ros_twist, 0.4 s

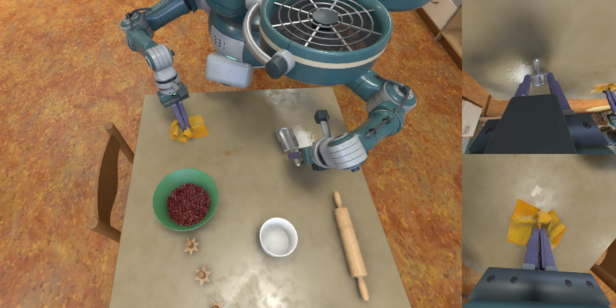R 322 -18 600, 8 29 -95, 97 -26 0, 3. L 191 328 646, -28 -42 -87, 83 -56 0, 36. Camera 580 422 1249, -37 -34 -86, -67 74 0

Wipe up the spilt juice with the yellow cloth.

right_twist: {linear: {x: 0.018, y: 0.114, z: 0.000}, angular: {x: 0.00, y: 0.00, z: 0.00}}
right_gripper: {position: 0.000}
left_twist: {linear: {x: 0.000, y: 0.000, z: 0.000}, angular: {x: 0.00, y: 0.00, z: 0.00}}
left_gripper: {position: 0.036}
